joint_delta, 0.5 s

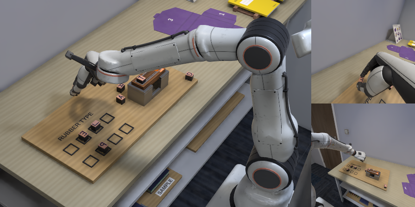R joints -10 9 113 -72 38 120, 711 27 113, 47 21 -86, 45 -89 3, 7, tips 22 45 176, 22 85 178, 9 62 93, -14 58 83, -30 58 75. Torso joints 374. Base. Camera -112 888 1106, 39 -63 -67, -83 -55 4

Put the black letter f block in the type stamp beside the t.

R602412525818351095493t502518495i503482494m500502495r499503496l500501498 B500500500
